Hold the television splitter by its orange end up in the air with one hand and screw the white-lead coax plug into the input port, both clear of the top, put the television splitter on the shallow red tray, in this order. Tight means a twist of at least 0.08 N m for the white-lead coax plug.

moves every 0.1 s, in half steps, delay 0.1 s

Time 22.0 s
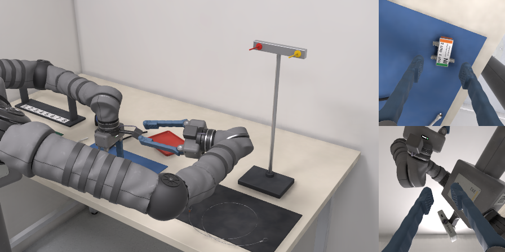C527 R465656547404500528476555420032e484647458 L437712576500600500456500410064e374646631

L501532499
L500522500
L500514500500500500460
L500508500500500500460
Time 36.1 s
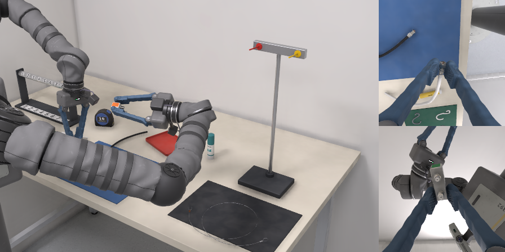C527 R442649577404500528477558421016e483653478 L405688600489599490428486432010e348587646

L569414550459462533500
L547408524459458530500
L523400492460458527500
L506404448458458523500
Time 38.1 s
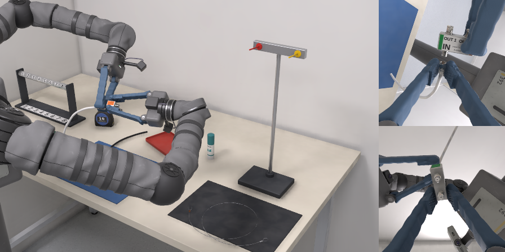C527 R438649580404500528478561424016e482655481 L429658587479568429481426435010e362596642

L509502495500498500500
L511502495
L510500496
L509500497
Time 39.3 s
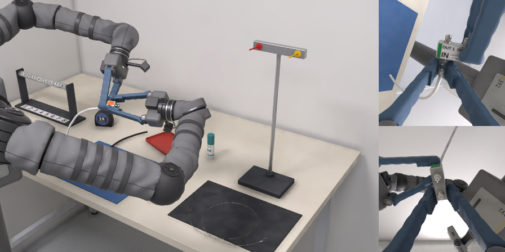C527 R438649580404500527478561424016e482655481 L432658586480568429481426435010e364596641

R500496506489500502500 L501500499503498500500
R502492511466500510500e507482510 L500500500509498497500
R505490520436500519500 L500500500516498496500
R506488530406500528500 L500500500523500495500
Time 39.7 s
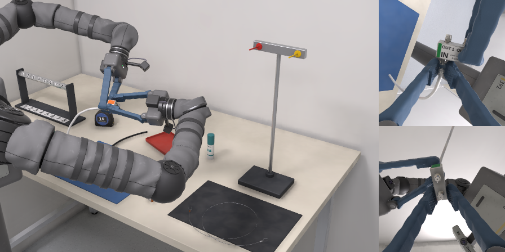C527 R438649581404501527477551417016e483654481 L432658586481570431481428433010e364596641

R510492537386500533500 L501502501527500494500
R511496541377502536500 L503500500529500492500
R510504543374502536500 L501500501530500491500
R510512540373502534500e504464540 L501500501530500491500
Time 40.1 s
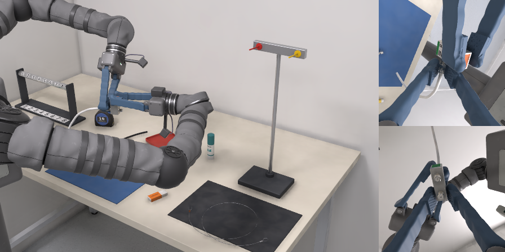C527 R440647587403500526474485405016e484648488 L432658587483580443479441422010e363589639

R509522538373500534500e502468540 L501500501530500491500
R509528533373502534500e500472535 L501500501530500491500
R506534527372502536500e499478531 L500502500529500492500
R504540519373502534500 L500502500529502492500
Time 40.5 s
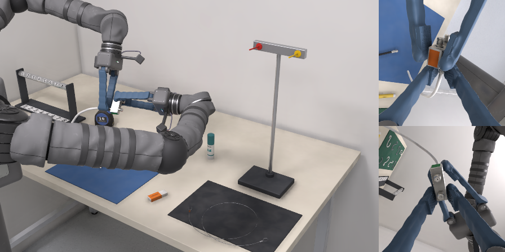C527 R442651593403499525485420442016e484643495 L433658587488590459476457413010e362582637

R502542511373500534500 L500500500529502492500
R500544503373500534500 L501500501530502491500
R499542496373500534500 L501500501529500490500
R496542487373500534500e506480497 L500500500530500491500
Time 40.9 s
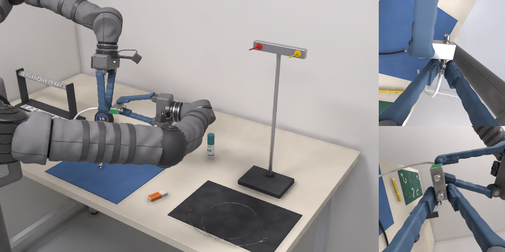C527 R442658595403498526505401514016e484641499 L433658587492597475474474407010e362575633

R492538480373500534500 L501500501530500491500
R491532473370498534500 L500498500530500491500e507452458
R491526467370498534500 L503498500530500491500
R490518463373498534500 L501498501530500491500
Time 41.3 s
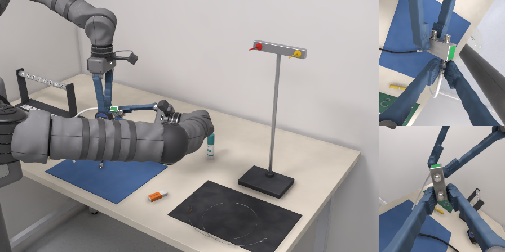C527 R441664591404498527523441577016e485638498 L433659587497600493473492404010e363567627

R487512460373498534500 L501500501530502491500
R489502459373498534500e515446475 L501498501530500491500
R486494459372498536500e513438479 L500498500531500493500
R488486461372498536500e510432482 L501498501531500493500
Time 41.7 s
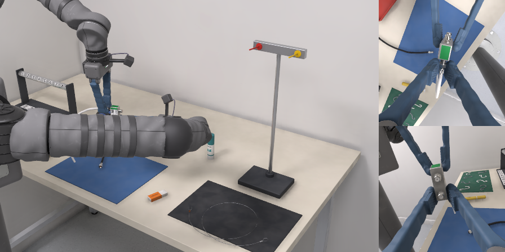C527 R439666584404498528527514595016e487631494 L433658587502599510473510404010e364560620

R488478464372498536500e509430486 L501500501533500491500
R491472470373498537500e506442483 L501500501531500490500
R492464474373498537500e505456476 L503498500530500491500
R494460481373498537500e505468476 L501498499530500491500
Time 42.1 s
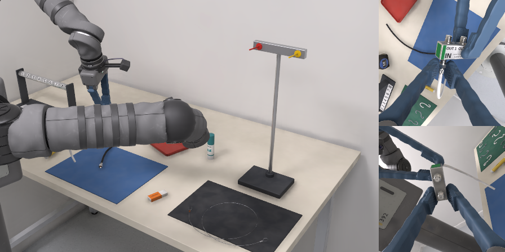C527 R437663578404499528516580557016e489620490 L433658588508596528474529408010e367554610

R496458490373500537500e502474479 L501498501530500491500
R499456499373500537500e499468493 L500500500531500493500
R501458507374500538500e495452513 L501500501531500493500
R504460516374500538500 L500500500531500493500
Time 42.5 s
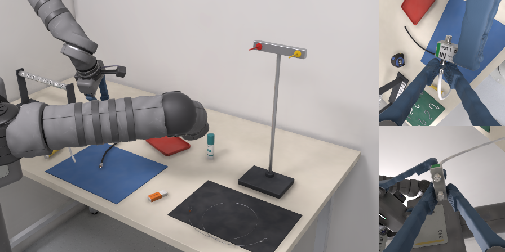C527 R437655576404501528497599486016e489614487 L433658588512588545476547415010e370550599

R505464520383500536500 L500498500529500492500
R505472523399500529500 L500498500523500492500
R505482517427500522500 L501498499514500495513
R502490511459502511500 L500500500509500497500
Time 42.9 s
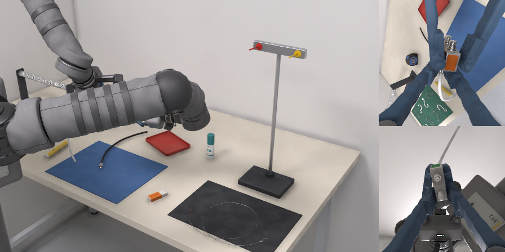C527 R438650579404501527480567428016e487604493 L433658588516579559478561424010e374548586

R501496507483502505500
L500500500
R499502499514500498500 L500500500494500503500
R496510490547500489500 L500500500483500505500
